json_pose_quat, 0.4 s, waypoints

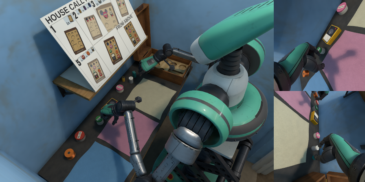R 502 -115 101, 42 -6 -91, 33 94 10, 19, tips 15 23 125, 15 70 126, 6 44 75, -10 40 66, -22 39 60. L 445 261 85, 4 26 -96, -99 16 1, 18, tips 15 -24 124, 15 -70 125, 6 -43 74, -10 -40 66, -21 -39 60. Base. Camera 7 572 912, 41 -51 -76, -80 -60 -3
{"right": {"position": [0.502, -0.115, 0.101], "rotation": [0.216, 0.175, 0.960, 0.011], "gripper": 0.019, "thumb": [0.015, 0.023, 0.125], "index": [0.015, 0.070, 0.126], "middle": [0.006, 0.044, 0.075], "ring": [-0.010, 0.040, 0.066], "little": [-0.022, 0.039, 0.060]}, "left": {"position": [0.445, 0.261, 0.085], "rotation": [0.100, -0.641, 0.756, 0.088], "gripper": 0.018, "thumb": [0.015, -0.024, 0.124], "index": [0.015, -0.070, 0.125], "middle": [0.006, -0.043, 0.074], "ring": [-0.010, -0.040, 0.066], "little": [-0.021, -0.039, 0.060]}, "base": [0.000, 0.000, 0.000]}

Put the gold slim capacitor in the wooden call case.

{"right": {"position": [0.593, -0.074, 0.073], "rotation": [0.309, -0.050, 0.949, 0.048], "middle": [0.007, 0.044, 0.074], "little": [-0.021, 0.039, 0.060]}, "left": {"thumb": [0.015, -0.023, 0.124], "ring": [-0.010, -0.040, 0.065], "little": [-0.021, -0.039, 0.059]}}
